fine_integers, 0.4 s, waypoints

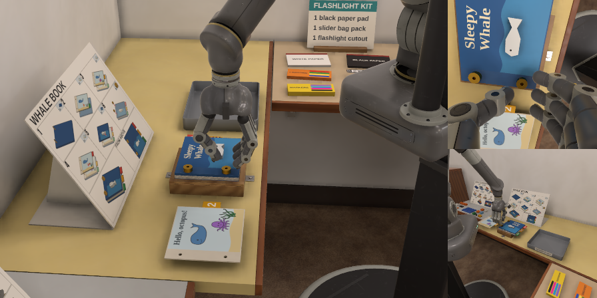R 278 378 107, 0 0 -100, -59 -81 0, 26, tips 0 -25 175, 30 24 178, 0 24 178, -30 24 178. Base. Camera -636 1039 804, 69 -50 -52, -59 -81 -1
27847,37767,10693,29856,-9746,-28,2558,0,-2498,17488,3034,2390,17761,0,2389,17761,-3034,2388,17761,0,0,0

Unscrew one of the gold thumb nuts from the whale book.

27945,37678,7644,29868,-9688,-36,2823,0,-2681,17572,3034,2478,17762,0,2477,17762,-3034,2476,17762,-3,0,1
